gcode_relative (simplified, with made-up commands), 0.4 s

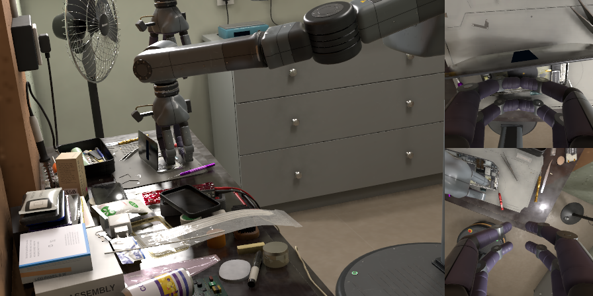R 664 -253 184, 0 0 -100, 40 -92 0, 24, tips 22 -22 176, 22 22 176, -22 22 176, -22 -22 176. L 712 -53 0, -4 -1 -100, 1 -100 1, 0, tips 22 9 155, 22 -6 155, -22 -7 156, -22 8 156. Camera 992 1533 564, -23 -92 -32, -96 27 -8

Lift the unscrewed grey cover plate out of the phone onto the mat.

T1 G91 G1 X0.0 Y0.0 Z0.0 A0.0 B0.0 C0.0 S24.6
